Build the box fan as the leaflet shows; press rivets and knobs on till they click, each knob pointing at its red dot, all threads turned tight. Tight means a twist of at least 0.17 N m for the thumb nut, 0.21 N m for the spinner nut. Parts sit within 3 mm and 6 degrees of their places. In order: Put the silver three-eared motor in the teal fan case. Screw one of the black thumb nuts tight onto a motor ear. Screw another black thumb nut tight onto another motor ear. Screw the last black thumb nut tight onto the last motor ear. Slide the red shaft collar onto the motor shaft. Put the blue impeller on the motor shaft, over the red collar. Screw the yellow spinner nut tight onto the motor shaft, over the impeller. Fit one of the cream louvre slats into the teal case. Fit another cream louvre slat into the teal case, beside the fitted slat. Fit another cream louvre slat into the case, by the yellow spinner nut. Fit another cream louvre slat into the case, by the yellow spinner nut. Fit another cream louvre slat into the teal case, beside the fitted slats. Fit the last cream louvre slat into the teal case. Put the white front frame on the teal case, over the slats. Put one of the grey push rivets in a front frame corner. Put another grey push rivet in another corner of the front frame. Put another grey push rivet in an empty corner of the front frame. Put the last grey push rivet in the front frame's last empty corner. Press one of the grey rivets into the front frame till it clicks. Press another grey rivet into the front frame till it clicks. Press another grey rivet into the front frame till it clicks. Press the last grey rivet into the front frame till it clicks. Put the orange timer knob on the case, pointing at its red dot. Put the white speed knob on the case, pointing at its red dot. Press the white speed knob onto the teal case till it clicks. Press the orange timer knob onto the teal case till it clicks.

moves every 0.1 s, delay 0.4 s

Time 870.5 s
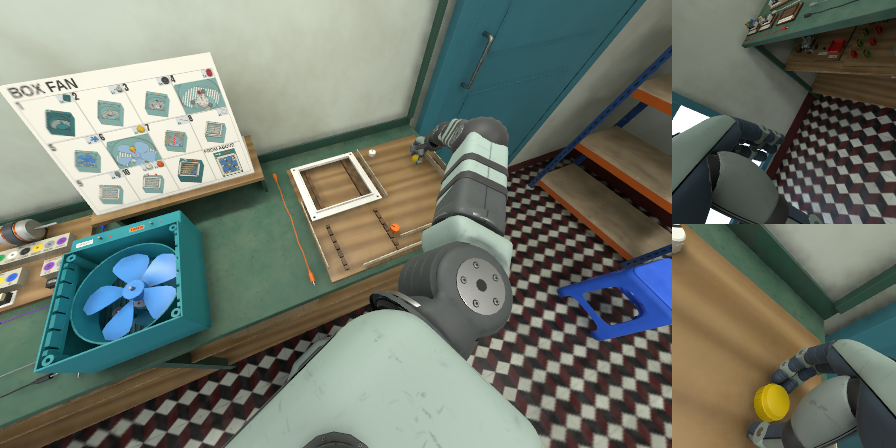C557 R579654424500600500497500600037t512514605i520565605m505564605r492534556e566570340 L377617149500600500600500507080t513510603i518411604m503411605r489410602e407519187 E457557

Rt500505499i500500499m500497499r500500499
Rt501513497i499499499m500495498r500500498
R500498499t501515497i499498499m500494499r500500497
R500490499t501513497i499496499m500494498
R500481498i499495499m500492498r500500498
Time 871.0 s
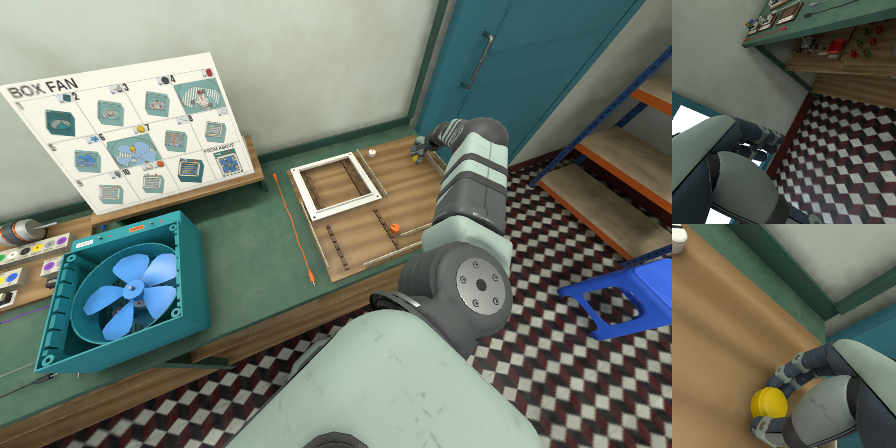C557 R579654424500600500496500600026t512519605i520556606m505558605r492534556e566570340 L377617149500600500600500507080t513510603i518411604m503411605r489410602e407519187 E457557

R496475495500499500500r500500498
R489474491500496500500i500494499r500500498
R476479484500489500500r500500498
R465486476500484500500t501513496m499492497r500500498
R460489471500482500500r500500498e501469490
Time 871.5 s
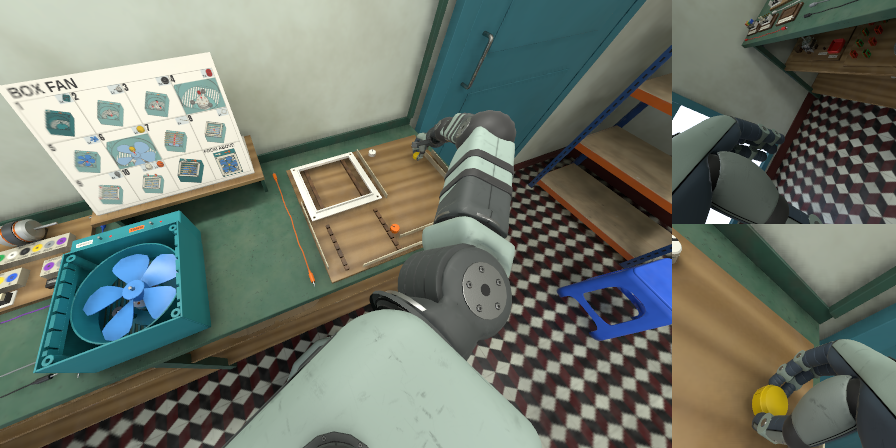C557 R578649424500600500496500600023t513522605i520558605m506558606r492534553e567566339 L377617149500600500600500507080t513510603i518411604m503411605r489410602e407519186 E457557

R458489470500481500500r500501498e499472491
R457489470500480500500i499494498m500492497r500501498e495475492
R456489470500480500500t500514496e491477494
R456489470500481500500t500515496m500491497r500501499e490479494
R457489471500481500500t501516496r500501499
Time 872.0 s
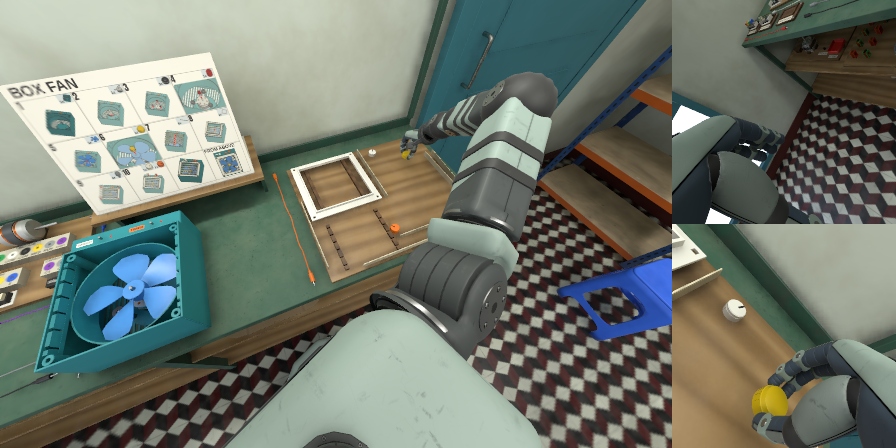C557 R562640413500600500471500596023t513522604i520557605m505558606r492534550e569550335 L377617149500600500600500507080t513510603i518411604m503411605r489410602e407519187 E457557

R458490471499480500500
R457490470499480500500r500501499
R457490470500481500500
R457489471500481500500
R457489471500481500500
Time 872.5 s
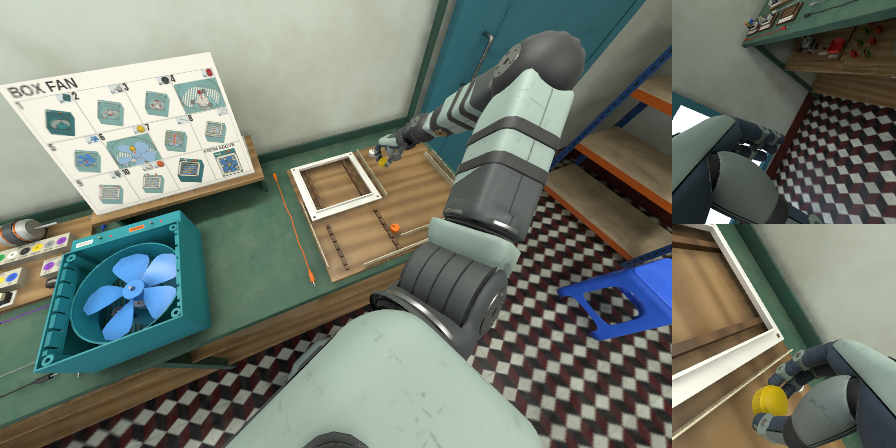C557 R538635397500600500438500579022t513522604i520557605m505557606r492535547e565537331 L377617149500600500600500507080t513510603i518411604m503411605r489410602e407519187 E457557

R457489470500481501500e486490498
R457490470499480501500e485491498
R458490471500480500500e481492499
R458490471500481500500e479492498
R457489470500481500500e478493498
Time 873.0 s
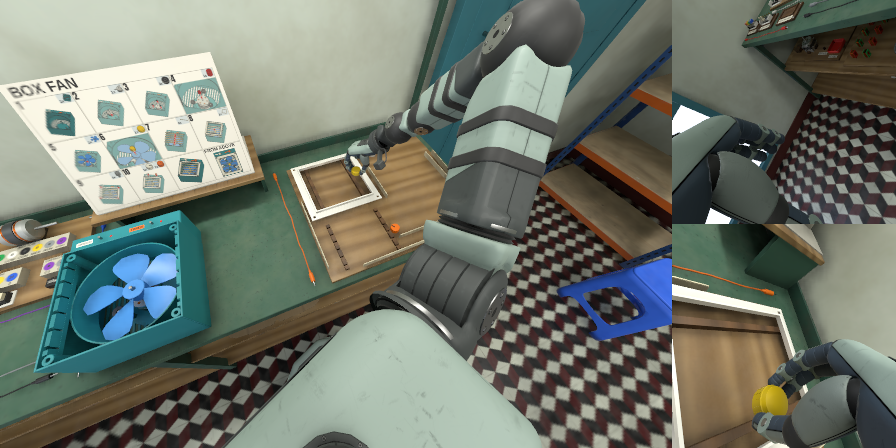C557 R514629381500600500414500551022t513522604i520557605m505558606r492536547e556528329 L377617149500600500600500507080t513510603i518411604m503411605r489410602e408519187 E457557

R457489471500481500500
R458490471499481500500
R458490471500481500500
R458490471500480500500
R460490472500481500500
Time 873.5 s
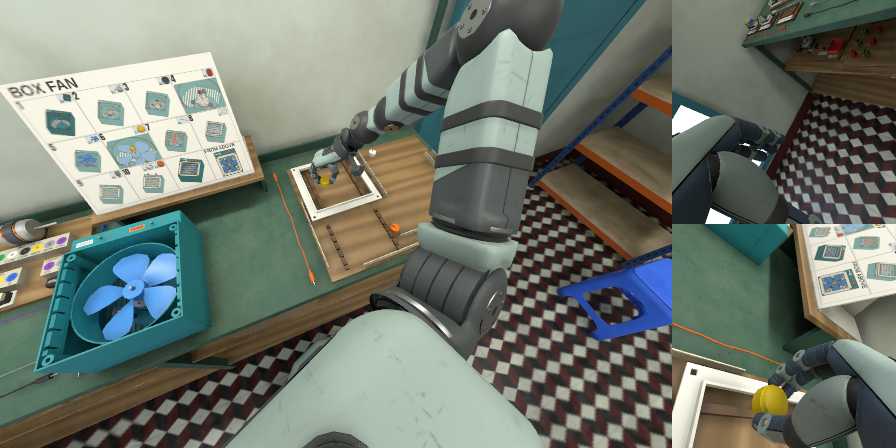C557 R490624366500600500401500516022t513522604i520557605m505558606r492536547e545523328 L377617149500600500600500507080t513510603i518411604m503411605r489410602e408519187 E457557

R463490474500483501500
R471492479500487501500t500515496i498493499
R481495486499491500500
R491497493
R498499498500499501500
